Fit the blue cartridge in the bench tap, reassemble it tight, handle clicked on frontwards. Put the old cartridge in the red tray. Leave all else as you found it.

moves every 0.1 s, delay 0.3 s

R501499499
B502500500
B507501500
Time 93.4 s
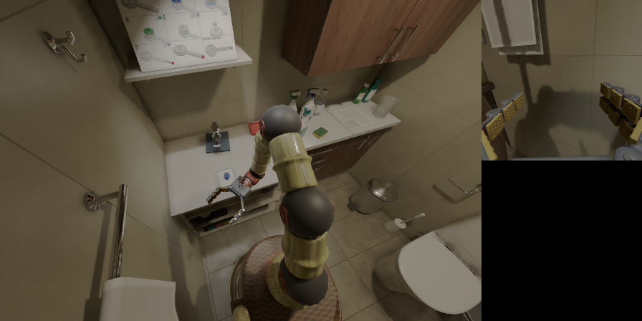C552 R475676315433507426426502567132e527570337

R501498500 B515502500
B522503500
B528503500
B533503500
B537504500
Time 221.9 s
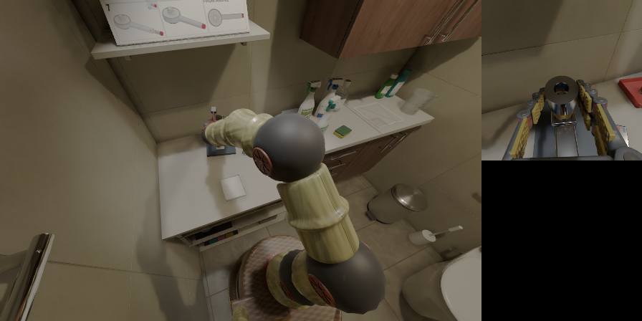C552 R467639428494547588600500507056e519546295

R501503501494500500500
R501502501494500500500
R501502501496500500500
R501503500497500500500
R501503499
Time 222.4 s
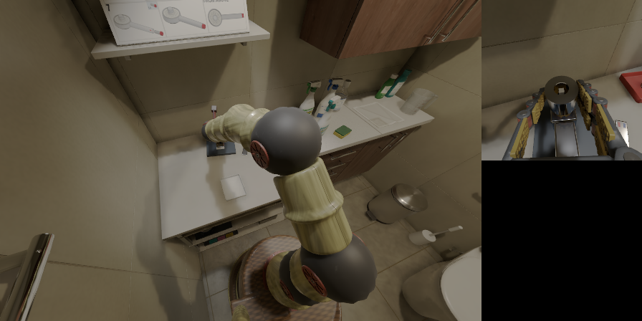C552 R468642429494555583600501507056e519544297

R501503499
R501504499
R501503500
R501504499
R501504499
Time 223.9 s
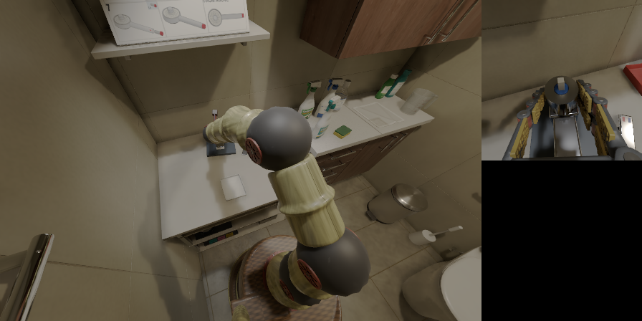C552 R467650429494557582600500507056e517547300

hold
hold
hold
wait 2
R502494497500500500513
R502487493
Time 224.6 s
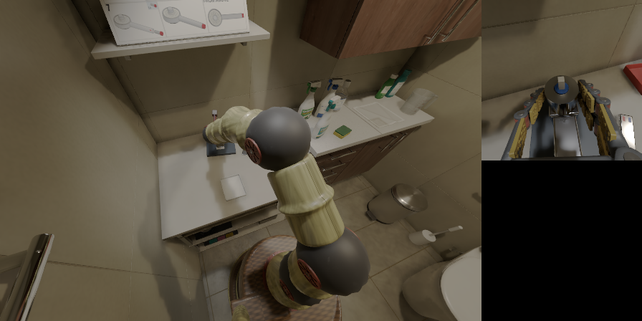C552 R467650429494557582600500507066e517547300

R504479488
R506474483
R513475484501502500496
R523483487501504500500
R536494492502506500500
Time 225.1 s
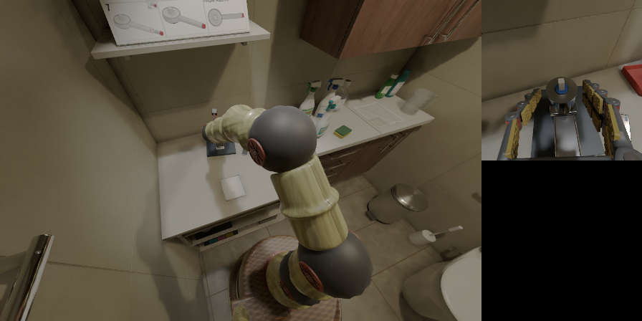C552 R468645425494557582600500507079e520543295

R548502494503509500500
R554514495503510500500
R553524495503510500500
R547533495503509499500
R539535496503508499500
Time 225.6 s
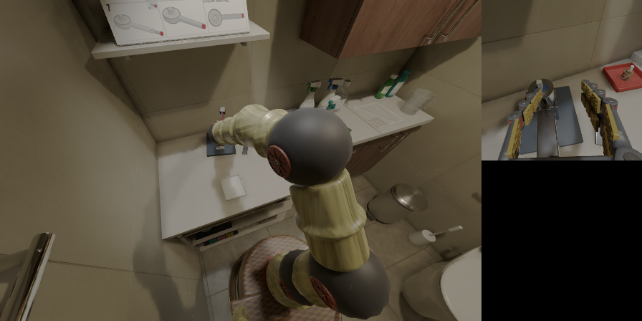C552 R485641421503554584600500497075e526541289

R530533497502506500500
R520530497501504500500
R512523498501503500500
R505518498
R502510499
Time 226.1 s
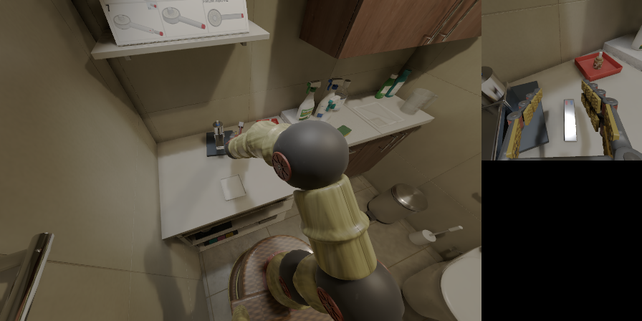C552 R505658419514551585599501484075e527549293

R501504499
hold
hold
R501505503500499500477
R502512507
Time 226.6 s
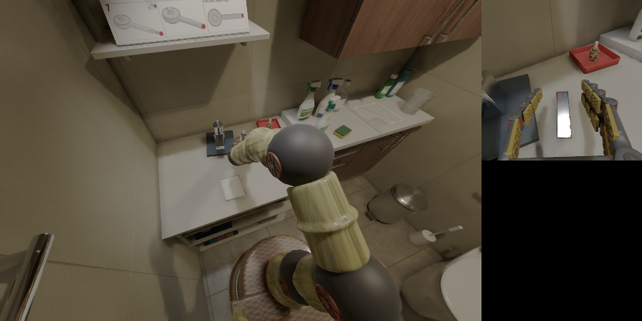C552 R507665419516550585598500482075e526552296

R503518511
R503520513
R504520511
R503517508500500500476
R502512505
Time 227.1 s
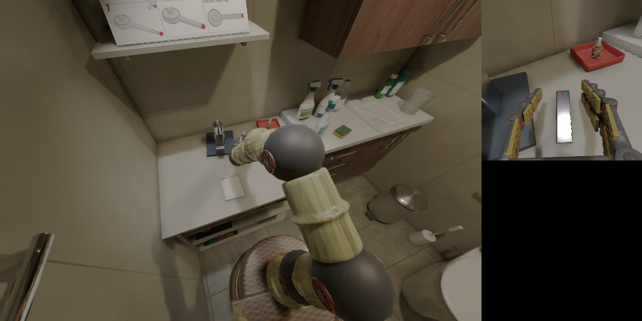C552 R507673423515550585598500482070e524557302

R502509503
R502503502
hold
hold
R501498499500500500473
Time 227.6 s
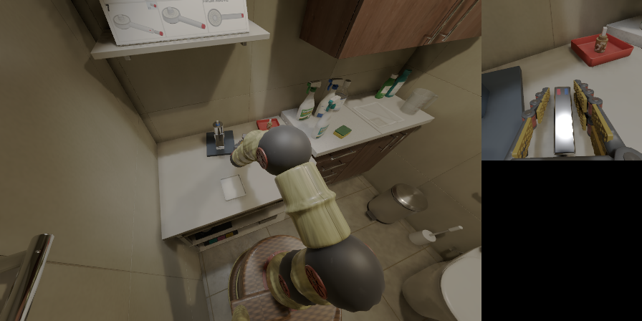C552 R508680426515550585598500482046e523562307

hold
hold
hold
hold
hold
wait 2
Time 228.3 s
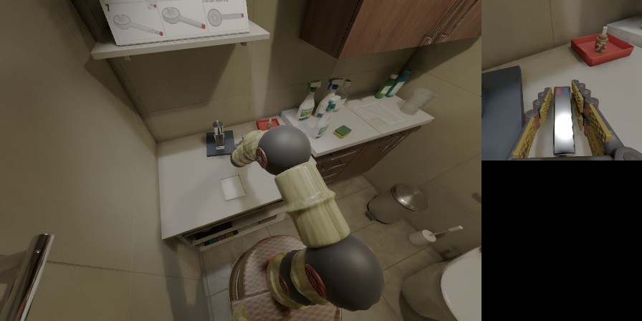C552 R508679426515550585598500482032e523562307

hold
hold
hold
hold
R501490499
